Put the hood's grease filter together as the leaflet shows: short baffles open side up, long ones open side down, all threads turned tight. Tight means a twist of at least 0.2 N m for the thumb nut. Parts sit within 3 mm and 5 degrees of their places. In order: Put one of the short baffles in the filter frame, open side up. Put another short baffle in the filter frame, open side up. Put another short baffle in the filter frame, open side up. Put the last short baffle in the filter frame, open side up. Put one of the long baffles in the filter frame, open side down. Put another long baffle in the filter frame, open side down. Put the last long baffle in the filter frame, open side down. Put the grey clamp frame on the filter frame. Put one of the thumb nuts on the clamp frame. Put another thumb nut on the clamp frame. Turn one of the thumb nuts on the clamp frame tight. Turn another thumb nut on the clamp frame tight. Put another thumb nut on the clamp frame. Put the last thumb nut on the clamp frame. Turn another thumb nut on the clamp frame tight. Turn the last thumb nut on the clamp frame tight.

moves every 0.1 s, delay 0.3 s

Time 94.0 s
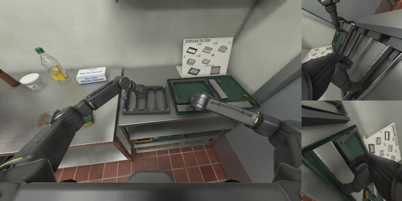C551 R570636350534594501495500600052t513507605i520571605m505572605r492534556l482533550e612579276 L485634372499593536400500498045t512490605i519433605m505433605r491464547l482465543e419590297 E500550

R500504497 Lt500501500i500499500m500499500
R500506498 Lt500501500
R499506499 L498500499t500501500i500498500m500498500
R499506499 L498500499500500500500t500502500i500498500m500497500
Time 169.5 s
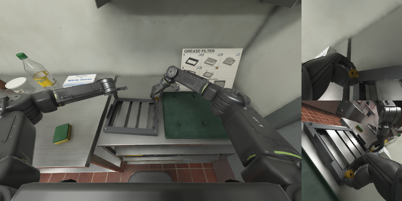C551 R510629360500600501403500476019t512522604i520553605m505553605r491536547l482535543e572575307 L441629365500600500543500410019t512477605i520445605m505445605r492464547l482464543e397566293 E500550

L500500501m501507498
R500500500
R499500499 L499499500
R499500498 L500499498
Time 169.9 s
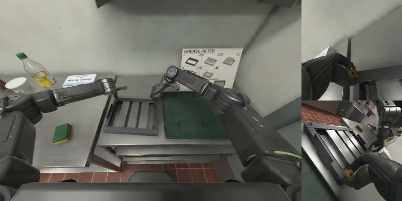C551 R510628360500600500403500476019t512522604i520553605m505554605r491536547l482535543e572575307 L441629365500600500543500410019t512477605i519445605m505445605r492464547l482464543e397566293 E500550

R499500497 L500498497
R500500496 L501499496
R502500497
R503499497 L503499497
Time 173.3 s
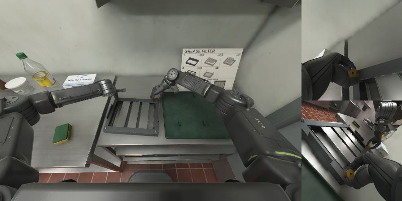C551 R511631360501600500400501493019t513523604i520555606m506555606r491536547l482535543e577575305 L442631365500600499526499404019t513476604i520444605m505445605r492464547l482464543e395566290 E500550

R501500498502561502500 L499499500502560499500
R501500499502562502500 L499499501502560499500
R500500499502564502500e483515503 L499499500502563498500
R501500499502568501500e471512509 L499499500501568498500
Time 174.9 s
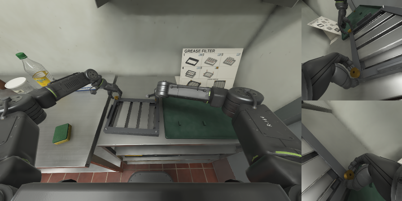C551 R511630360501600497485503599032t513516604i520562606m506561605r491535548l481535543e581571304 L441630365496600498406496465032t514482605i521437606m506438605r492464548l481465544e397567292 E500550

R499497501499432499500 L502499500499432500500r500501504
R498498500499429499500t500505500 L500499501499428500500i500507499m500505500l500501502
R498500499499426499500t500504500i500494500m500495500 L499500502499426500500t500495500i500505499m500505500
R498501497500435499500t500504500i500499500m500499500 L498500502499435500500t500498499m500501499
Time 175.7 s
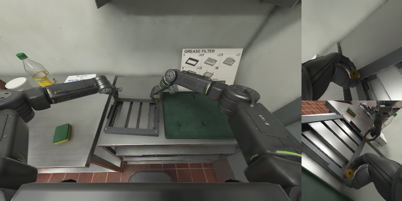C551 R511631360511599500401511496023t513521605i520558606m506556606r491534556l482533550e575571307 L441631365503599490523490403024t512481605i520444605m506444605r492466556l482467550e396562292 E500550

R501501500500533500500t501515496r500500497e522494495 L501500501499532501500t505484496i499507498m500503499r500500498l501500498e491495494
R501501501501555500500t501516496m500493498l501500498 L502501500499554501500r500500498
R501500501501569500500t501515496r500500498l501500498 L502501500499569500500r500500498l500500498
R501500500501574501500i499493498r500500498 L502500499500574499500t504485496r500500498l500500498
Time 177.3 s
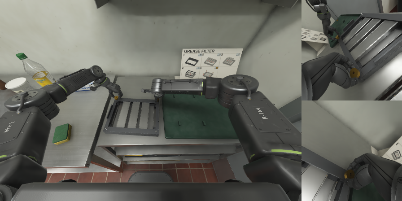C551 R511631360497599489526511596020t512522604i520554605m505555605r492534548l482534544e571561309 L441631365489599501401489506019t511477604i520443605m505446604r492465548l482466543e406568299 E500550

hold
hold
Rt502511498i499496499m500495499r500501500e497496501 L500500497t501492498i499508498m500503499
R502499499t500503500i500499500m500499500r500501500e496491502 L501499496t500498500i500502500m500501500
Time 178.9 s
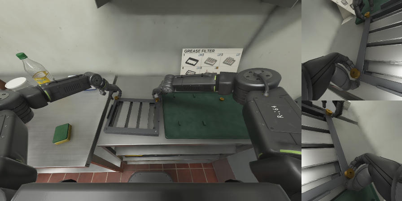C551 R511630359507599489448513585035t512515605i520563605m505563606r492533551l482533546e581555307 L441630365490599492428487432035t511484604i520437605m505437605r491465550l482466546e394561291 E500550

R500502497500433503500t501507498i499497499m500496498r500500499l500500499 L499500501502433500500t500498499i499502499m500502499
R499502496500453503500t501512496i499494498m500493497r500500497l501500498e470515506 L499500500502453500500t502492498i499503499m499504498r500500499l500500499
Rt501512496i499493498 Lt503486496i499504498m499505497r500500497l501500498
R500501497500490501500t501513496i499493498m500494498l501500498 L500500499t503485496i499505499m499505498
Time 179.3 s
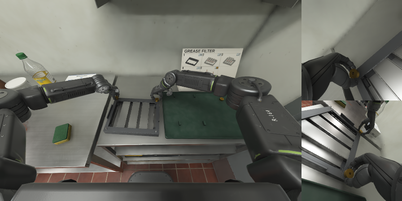C551 R512630360513599498402513517023t513523605i520559606m505559606r492534555l482533550e578564307 L442630364500599488503488401023t512479604i520443606m506442606r491466555l482467550e395560291 E500550

R500501497500507500500r500500498l500500498 L500500499500507501500t503484496i499505499m500505499l501500498
R500501498500532499500i500494499r500500498l500500498 L501500500500532500500t503485496r500500498l501500498e491495493
R501500499500554499500r500500498l500500498 L501500500500554500500i500505499r500500498
R501500500501566500500e530473494 L502500499500566500500r500500498l500500498
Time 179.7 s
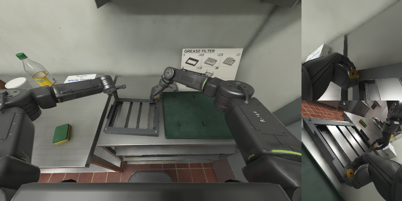C551 R511631360510599503403510477020t513524604i520558605m505556604r492534552l483533548e571567308 L441631364505599491542489410021t511478604i520444605m505445604r491466553l482467548e398562294 E500550

R501500500501570501500r499500498l500501498 L502500499500569500500r500500498l500500498
R501500499501569502500e509470500 L502500500501568500500
R501500499501568502500e502483500 L502500500501568499500t501488497i499507498m500506498r500499498l500499498e501502499
R501500499502569502500r500501498l500501499 L502500500501570499500
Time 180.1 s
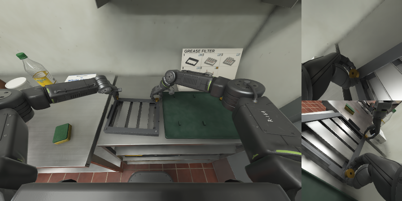C551 R511631360512599499401513510020t512524604i520557605m505557604r492534550l482533546e578564307 L442631365501599489509489401020t512477604i520444605m505445605r492466551l483467546e394560291 E500550

R502500500502573501500 L502500499501573499500
R502500501503577501500e475505508 L502500498500577498500
R502500501503579501500e464503511 L503500497500579498500t499487496r500499499l500499499
R502500501503564500500e464498510 L503500497499564497500
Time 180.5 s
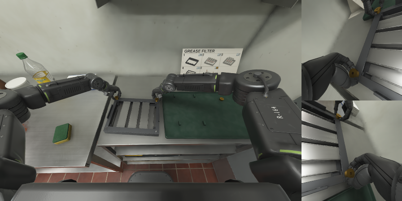C551 R512631360508599490441513580020t512525604i521558605m505557604r491534548l482534544e581556307 L442631365491599491433488426020t513477604i520444605m505445605r492466549l482466544e394561291 E500550

Rt501512497m500495499r500501500l500501499 L503500497499541497500t499489497m500505498
R502500500501519499500t501506499i499498500m500498500l500500499 Lt500495499i499503499m500502499
R502499500t501501500i500502500m500501500r500499500l500500501 L502499498t501500500i500499500m500499500r500501501l500501501
Rt501501500i500503500m500502500r500499500l500499501 Lt501501500i500498500
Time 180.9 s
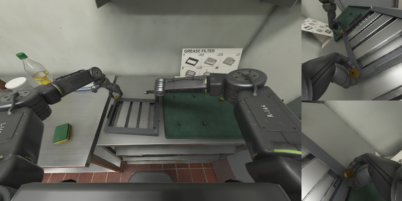C550 R511631360498599489516511598020t513524604i521557605m505556604r492535547l482535543e572557310 L442631365488599500401488496020t513476604i520443605m505445605r492465548l482465543e403566298 E500550

R502498500t501500500i500503500m500503500 L501498498500500500500t501501500i500497500m500498500
R501498500500483500500t500500499i500503500m500504500 L501497499500483500500t500501500i500497500m500497500
R500497499500460500500t500498499i501504500m500505500e521493495 L501496499500459501500t500503500i500496500m500496500
R500496498500438500500t500495499i500504500r500500503l500500501 L501496500500438501500t500505500i500496500m500494500r500500502l500500501
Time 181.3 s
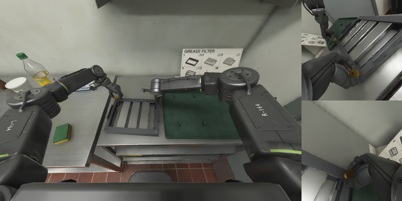C551 R512631360497599490533511594023t513521605i520558605m505556604r492534548l481535544e569556311 L442631365490599502401490513023t513479604i520443605m505444604r492466548l481466544e407567300 E500550

R500496497500426500500t500495500m500503501l501498503 L501496500500427500500r500499504l501502503
R500497497500424501500t500495500r500499506l501499505e523491493 L501496499501425499500t499503500r500500504l501501504
R500497499501427501500t500498501m500502501 L502497499502428498500t499502500m501499501
R499498500501430502500t500505500i499496500m500496500r500500505l500500504 L502498499502431498500t499495500i500504500m501504501r500501504l500500504
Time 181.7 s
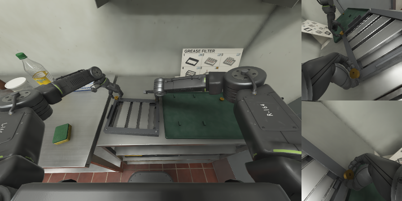C551 R512631360500599489503511599031t513518604i521562605m505561604r492534548l481534544e574555309 L442631364488599498402488482030t513481604i520438605m505440605r492466549l481466544e401566295 E500550

R499499500501431502500m500495500 L501499499502432498500m500509500
R499499499501431502500t500505500i500496500m500495500 L500499500502430498500i500504500m500505500
R500500498500427503500t500504500i500496500m500495500 L500500501502427499500t500496500i500504500m500505500
R500501497500427503500i500496500m501500500 L500500501502427500500t500496500i500504500m500499500
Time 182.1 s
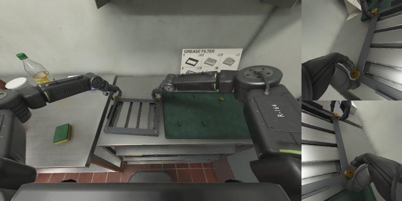C551 R512631359510599491431513571035t513515604i520563605m505563605r492533554l482533549e580554307 L441631365492599490444487418034t513484604i520438605m505437605r492466553l482467548e393560290 E500550

R499502496500444503500t500503500i500501500m500501500 L499500500502445500500i500504500m500499500
Rt499503500 L499500500502467501500t501497499i499500500m500502499
R500501497t500502500i500498500m500496499r500500499l501500499 L500501499t503491497i499502499m500506498r500500498l500499498
R500501498500499500500t500508498i499494499m500493498r500500498l501500498 L500501499500498501500t503485496i499504499m500508498l501500498
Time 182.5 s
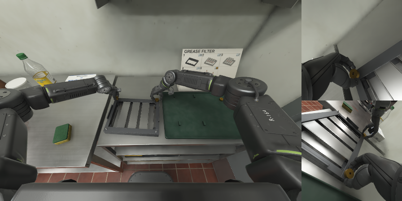C551 R512631360513599499401513505025t513521604i520559605m505558606r492534556l482533550e576564308 L442631364502599488515488402023t512479604i520443605m505443606r492466555l482468550e396561292 E500550

R501501500500522500500t501513496i499492498m500491497e513494498 L501501500500522500500t503485496i499505499m500506498r500500497e494496495
R501500501500546499500t501514496r500500497l501500498 L502500500499546500500m500506498l501499498
R501500501501562500500t501512497i500496499m500493498l500500498 L502500500500562500500t502485496i500505498r500500498l501500498
R501499501501567501500t501513497i499495499m500492498r500500498e523466496 L502500499500567500500r500500498
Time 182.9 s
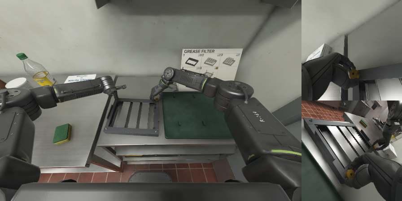C551 R511631359510599502403511477023t513522604i520558605m505557605r492534555l482533550e571568309 L441631365504599491542490410021t511478604i520444605m505445605r492466554l482467549e398562295 E500550

R502499500501567502500i499494499r500500498l500500498 L502500499501567499500r500500498l500500498
R502500500501565502500t500513496r500500498e504476500 L502499499501565499500t501487497i499506499r500500498l500500498e497500496
R502500500501565502500r500500498l500501498 L502499499501565499500
R502500500501569502500 L503499499501569499500m499507498r500500498l500500498
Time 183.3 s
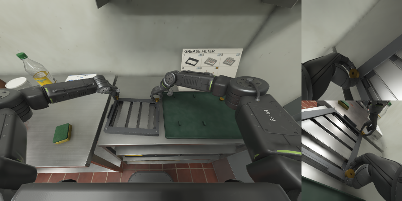C550 R511631360513599497406513531020t514523604i520557605m506556605r492534552l482533547e579561308 L442631365499599489489488401020t512477604i520444605m505445604r492467552l483467547e394560291 E500550

R503499500502574501500r500500498l500501498 L503500498500574499500
R503499501502578500500 L503500498500578498500
R503499500502575500500e464508510 L503500497500575498500
R503500500502555500500t498512496r500501499l500501499e470502508 L503500496500555497500t499488497i499508498r500499499l500499499
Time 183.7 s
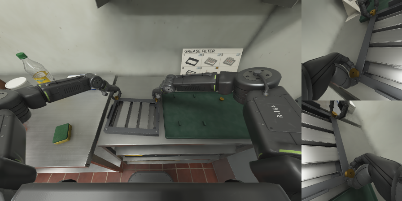C551 R511631360507599490448512584020t514524604i520557605m506557605r492534550l482534545e580555308 L442631365491599492428488432020t512477604i520443605m505445605r492467550l482467545e394561291 E500550

hold
hold
Rt499515496m499494498r499501499
Lt500487496m501506498r499499499l500499500
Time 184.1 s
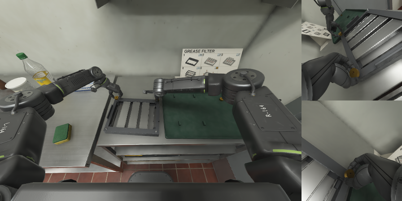C551 R511631360497599489521511597020t514523604i520556605m506556605r492534548l482534544e572557310 L442631365489599501401489501020t513477604i520443605m504446605r492466548l482467544e405567298 E500550

hold
hold
R503499500t500510497i499497499m500496498 L502499498t501491498i499504499m500504499
Rt500503500i500499500m500499500 Lt501497500i500501500m500501500
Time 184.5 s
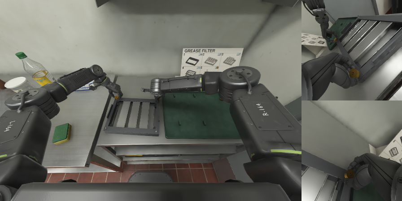C551 R511631360496599491532510594020t513522604i520556605m505555605r491535547l482535543e570556310 L442630365490600502401490513020t511477604i520444605m505445605r492466548l482466543e407567299 E500550

R502498500t500499500i500501500m500501500 L502498498t501500500i500499500m499500500
R502498499500496500500t500499500i500502500m500502500e500495500 L502498498500497501500t500501500i500498500m500499500
R501497499500477500500t499499500i500502500m500503500 L501497499500477501500t500501500i500497500m500498500
R500496499499453500500t499499500i500503500m500503500 L500496500500453501500t500502500i500497500m500497500e472488482
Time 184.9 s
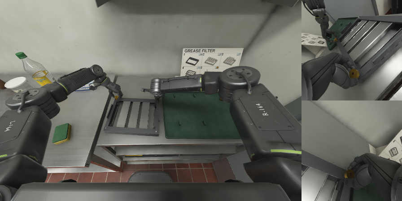C551 R512631360497599490532510594021t514521604i520556605m505555605r491535547l482535543e570556310 L442630364490600502401490513021t511478604i520444605m505445605r491465547l482465543e407567299 E500550

R500496498499434500500t499496499i500505500m500507500r500500501l500500501 L500496500500434500500t501505500i500494500m500493500r500500501l500501501
R499496498500425500500t499495500i500505500r500500503e528492492 L500496499501425499500i500496500r500501503l500502504
R500497498501425501500t499497500r500499503l501498504 L501497499501425498500t502504500r501502504l500501503
R500498499501428501500t500501500i500501500m500500501r500499506l501498506 L502497499502429498500t501498500m501500500r500501505l501501506
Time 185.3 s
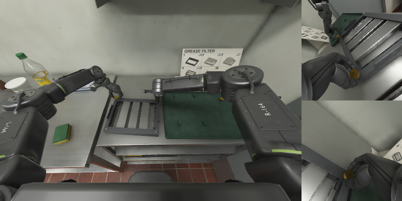C551 R511631360499599489515511598026t514519605i520558605m505558605r491535547l482535543e572554309 L442631364488599499401488494026t510480605i520441605m505443605r491465547l482465543e403567297 E500550

R500498500501431502500t500506500i500496500m500495500r500499506 L502498499502431498500t501493500i500504500m500505500r500500506e494488496
R499498500501431502500 L502499500502432498500t501494500
R499499499501430502500m500494499 L500499500502430499500t500495500i500504500m500505500
R499501498500426503500t500504500i500496500m500495500 L499500501502426499500t500496500i500504500m500505500
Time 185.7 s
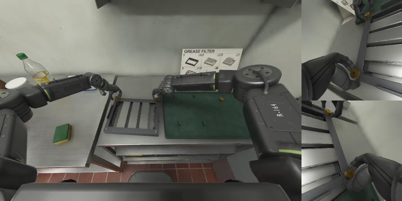C551 R512631359508599490441513580035t513515604i520563605m505563605r491534551l482533547e579553308 L441630365491599491434487426035t512484605i520437605m505437605r492467551l482467547e394560291 E500550

R499502497500431503500i500501500m500495500 L498500501502431500500i500504500m500499500
R499502496500451503500t500503500m500501500 L499501500502451500500t500501500i500504500m500499500
R500501496500473502500i499499500m500499499 Lt502494499i499500500m500502499
R501501497t501509497i499495499m500496498r500500498l500500498 Lt503487496i500501499m500506498r500500498l500500498
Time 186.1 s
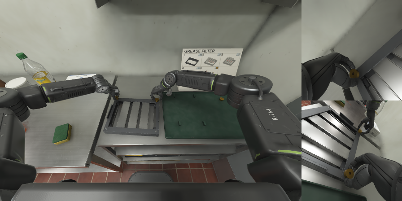C551 R511630360513599498403513519025t513521604i520560605m505558605r491534555l482533550e578562307 L442630364500599488501488401024t512478605i520442605m505443605r492466556l482467550e395559291 E500550

R501500498500505500500e501497500 L501500499500505501500t503485496e501498501
R501500500500530500500t500505499i500498500m500497499r500500497e517491497 L501500500500530500500i500503499r500500497
R501500500501552500500t501507499i500498500m500495499l501500498 L502500500500551500500t503486496i499504499m500505498l501500498
R501500501501564500500t501508499i500497500r500500498e528473495 L502500500500564500500t502485496i499505499m500506498r500500498
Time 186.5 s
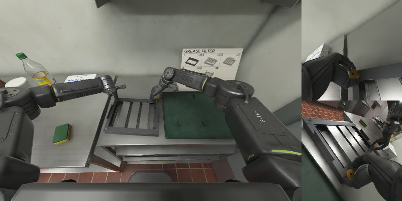C551 R511631359510599502403511477023t513522604i520558605m505557605r491534555l482533550e571567308 L441631364505599491542489410022t511479605i519443605m505444605r492466555l482467550e398561294 E500550

R501500500501567501500t501510497i499495499m500494498r500500498l501500498 L503499500501568500500r500500498l501500498
R501500500501566502500t501511497m500493498r500500498l500500498 L502499500501567500500r500500498l500500498
R501500499500565502500t501513497i499494499m500493498r500500498 L502499500501565499500r500500498
R502499499501566502500t501513496r500500498l500500498 L502499500501566499500
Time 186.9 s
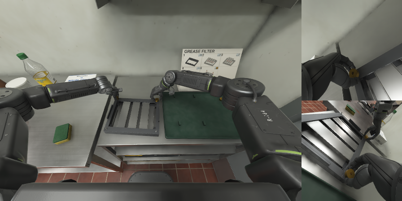C551 R511632360512599499401512509022t513523604i520558605m505557605r491534553l482533547e578563308 L442631364501599489512489401020t513477604i520443605m505444604r492466553l482467548e395560292 E500550

R502499500501571502500r500501498 L503499499501571499500r500500498l500500498
R502499501502576501500m500492497r500501498l500501498 L503499498501576499500
R502499501502579501500i499493498e475523507 L503499497501579498500e539519529
R502499500502570501500e472517507 L503499497500570498500
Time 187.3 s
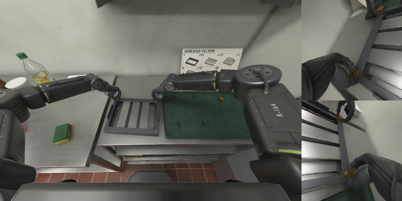C551 R512631360509599491437513577021t513524604i520557605m505557605r492534550l482533545e579552308 L442631365492599491437488423020t513477604i520443605m505444604r492466550l482467545e394561291 E500550

R502499500502548500500e475509506 L503499497500548498500t499487496r500499499l500499499
Rt500508498i500497499m500497499 L503499497t499492498i500503499m500503499l500499500
Rt500501500i500501500m500501500 Lt500499500i500501500m500501500r500500501l500500501
R502498499t501500500i500502500m500502500 L502498497t500501500i500499500m500499500r500501501l500501501
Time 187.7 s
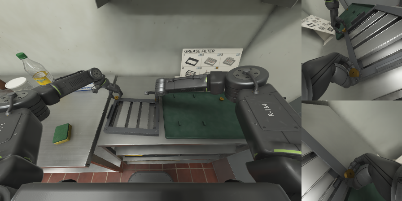C551 R511631360499599489511511599020t513522604i520556605m505555605r492534548l482534543e573555310 L442631365489599499401489491020t514476604i520443605m505444604r492466549l482467544e403566297 E500550

Rt501500500i500503500m500502500 Li500498500m500498500l500501500
R502498499500490500500t501499499i500503500m500503500e505496499 L501497498500490500500t501501500i500497500m500497500
R500497499499467500500i500504500m500503500 L501497499500467501500t501501500i500496500m500497500
R500496499499445500500t500496500i500505501m500506501r500500502l500499502e527490494 L500496500500444501500t500505499i500495500m500495500r500500501l501500501
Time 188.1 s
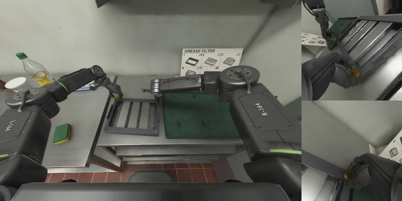C551 R512631360497600491532510594023t512520604i520557605m505556605r492534548l482534543e569555311 L442631364490599502401490513023t513479605i520443605m505444605r492466549l482467544e407567300 E500550

R499496498499430500500t499495501r500500503l500499504e530490492 L500496500500429500500t499506499m500495500r500500502l501500503
R500497497500425501500t499496501 L501496499501425499500t499504500r500499504
R500497498501427501500i500501500r500499505 L501496499501428498500m500498501r500500504l500499503
R500498500501431502500t500504500i500497500m500497500r500499505l501500504 L502498499502432498500t499498501i500501501m500501501r500500504l500500504
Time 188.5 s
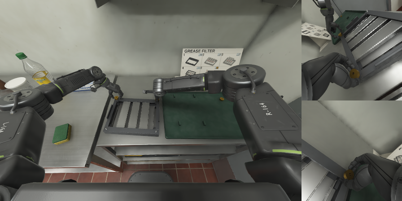C551 R511631360500599489508511599029t513519604i520561605m505560605r492534548l482534543e573553309 L442631364488599499402488487029t514481605i520439605m505440605r492467549l482467544e402566296 E500550

R500498501501434502500t500506500i500494500m500494500 L502498500502434498500t499494500i500507500m500504500
R500499501501434502500t500506500 L501499500502434498500i500509500m500505500
R499500499500432502500t500505500i500494500m500494500l500500501 L500500500502432499500t500494500i500505500m500505500
R500501497500427502500t500505500i500498500 L499500501502427500500t500495500i500499500m500505500
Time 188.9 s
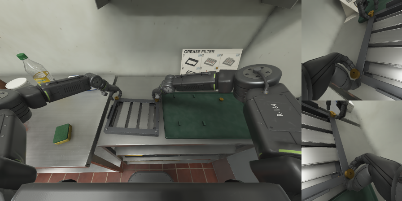C551 R511631359509599491436513575035t512515605i520563606m505563606r492533554l482533548e579553308 L441631364492599491439487422036t513485605i520437605m505437605r492467554l482467548e394560291 E500550

R499502496500435503500t500502499i500497499m500498499 L499500500502436500500t500496500m500505500e521508518
R500501495500456503500t500506498i499494498m500497498r500501499l500500499 L499500500502456500500t501497499i499503499m500501499
R500501496500477502500t501511497i499492498m500494497r500500497l500500498 L500500500t502490497i499507499m500503498r500499498l500500498
R501501497t501514496l501500498 Lt504485495i499509498m500504497r500500497
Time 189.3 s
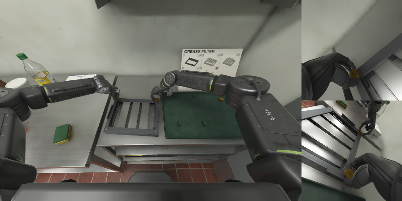C551 R511631360513599498402513515023t513522605i520559606m505557606r492533556l482533550e577563307 L442631364501599488506488401024t512479605i520442605m505442605r492467555l482467550e395560292 E500550

R501501499500510500500t502514496i499493499m500493498l501500498 L502500500500510500500t503485496m500505498l501500498
R501501500501535499500r500500498l501500498e520489497 L502500500500535500500t504485496i499507499m500505499r500500498l501500498
R501500500501555499500r500500498 L502500500500555500500r500500498e486494489
R501500500501566500500r500500498l500500498 L503500499500565500500r500500498l500500498
